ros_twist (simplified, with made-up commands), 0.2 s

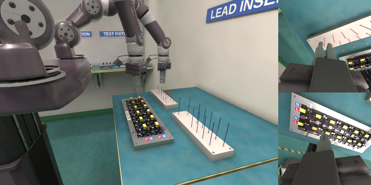R 346 71 123, 0 0 -100, 54 -84 0, 0. L 543 231 102, 0 1 -100, -53 -85 0, 12. Base. Camera 228 -516 326, 20 92 -35, 97 -22 -2

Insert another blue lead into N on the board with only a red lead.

right_twist: {linear: {x: 0.004, y: 0.005, z: -0.026}, angular: {x: 0.00, y: 0.00, z: 0.00}}
right_gripper: {position: 0.000}
left_twist: {linear: {x: -0.001, y: -0.001, z: -0.067}, angular: {x: 0.00, y: 0.00, z: 0.00}}
left_gripper: {position: 0.012}
cmd_vel: {linear: {x: 0.000, y: 0.000}, angular: {z: 0.00}}
